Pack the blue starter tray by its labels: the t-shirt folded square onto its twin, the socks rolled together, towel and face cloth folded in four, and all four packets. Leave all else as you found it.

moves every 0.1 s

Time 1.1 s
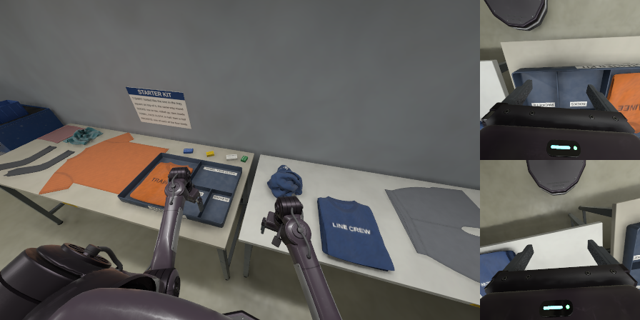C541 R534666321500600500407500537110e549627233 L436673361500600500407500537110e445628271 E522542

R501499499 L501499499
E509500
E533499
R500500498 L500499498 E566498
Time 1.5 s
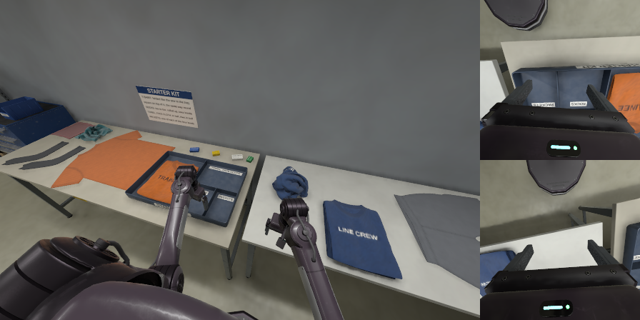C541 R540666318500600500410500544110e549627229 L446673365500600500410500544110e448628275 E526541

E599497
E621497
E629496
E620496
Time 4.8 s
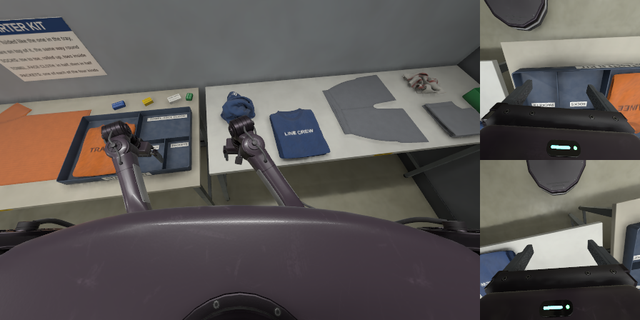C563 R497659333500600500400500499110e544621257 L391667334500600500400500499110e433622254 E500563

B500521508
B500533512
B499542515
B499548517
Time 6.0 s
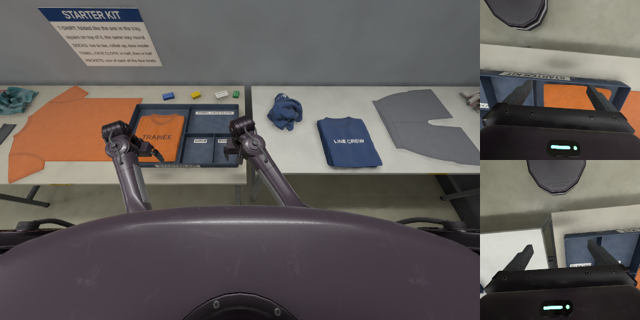C563 R498659333500600500400500499110e546621257 L393667334501600500400501499110e436622253 E500563

B500502500
B501503499
B501508500
B502512501
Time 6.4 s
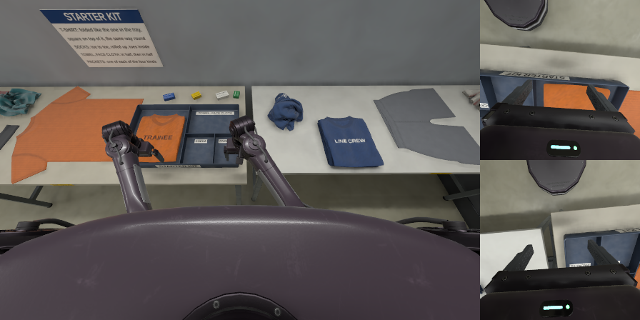C563 R496659333500600500400500499110e542621258 L391666334500600500400500499110e431622254 E500563

B503516500
B504520500
B504523500
B504525500
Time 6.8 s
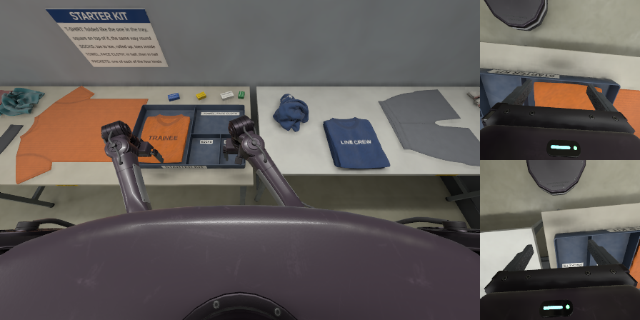C563 R497659333500600500400500499110e543621258 L391667334500600500400500499110e432622254 E500563

B505528500
B505531500
B506534500
B507537500
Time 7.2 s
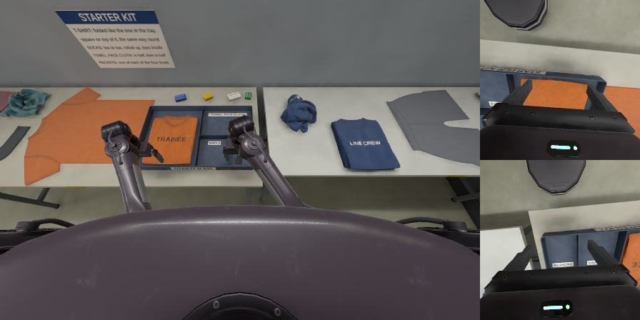C563 R497659333500600500400500499110e544621258 L391667334500600500400500499110e433622254 E500563

B507540500
B507543500
B508545500
B509547500
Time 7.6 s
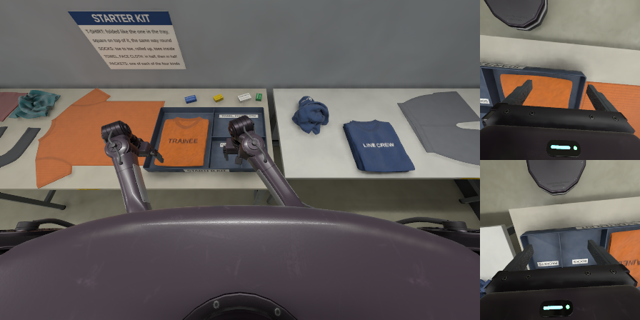C563 R497659333500600500400500499110e541621258 L391667334500600500400500499110e431622254 E500563

B509550500
B509552500
B509554500
B509555501
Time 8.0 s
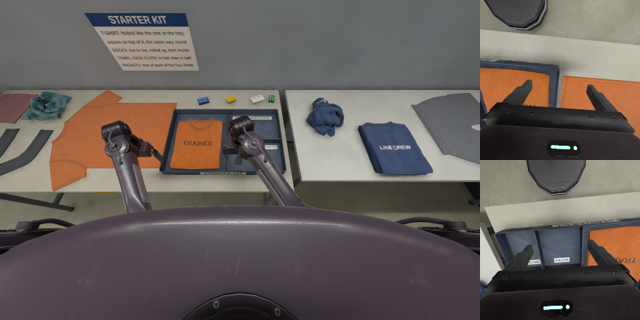C563 R497659333500600500400500499110e544621257 L391667334500600500400500499110e433622254 E500563

B510557500
B510558500
B511560500
B511561500
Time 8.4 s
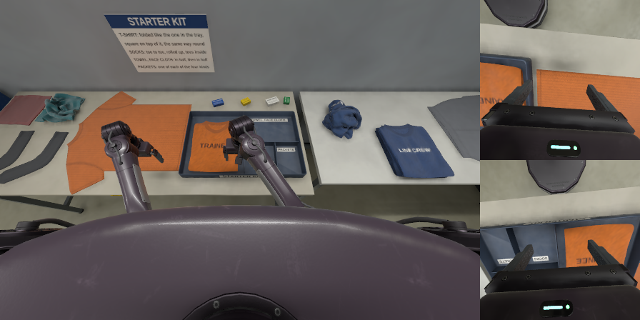C563 R497659333500600500400500499110e541621258 L391667334500600500400500499110e430622254 E500563

B511562500
B510562500
B511562500
B511562500
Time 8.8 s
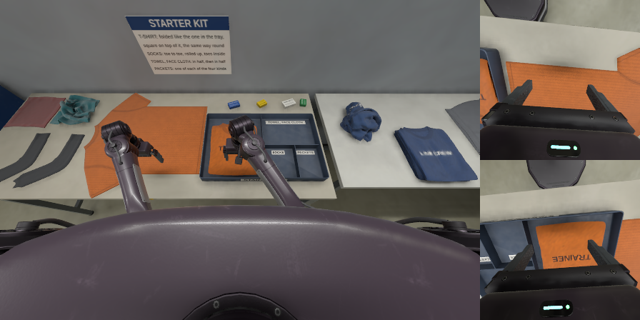C563 R497659333500600500400500499110e541621258 L391667334500600500400500499110e430622254 E500563

B511562500
B511562500
B511562500
B511562500
